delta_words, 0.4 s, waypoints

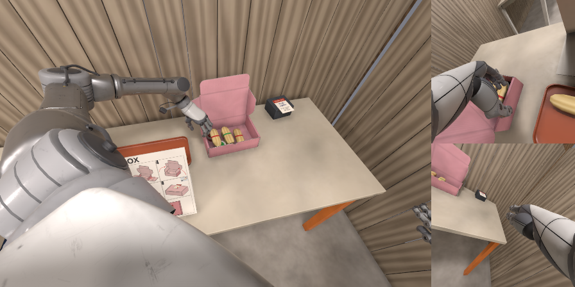R 512 542 79, 5 94 34, 15 -34 93, 36, tips 30 105 101, 29 152 109, 5 162 115, -19 157 105. L -83 665 594, 1 100 9, -91 -2 42, 52, tips 13 -17 134, 25 -85 135, 7 -85 135, -12 -85 131. Base. Head 39 52. Camera 1583, 0 79 62, 100 0 0

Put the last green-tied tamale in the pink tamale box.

R open 1t500500499i500503496m500504495r500500501 L left 99 down 18 near 46 tipnear 3 cw 29 tipleft 2 open 1t500500500i500500500m500499500r500500500 B500500500
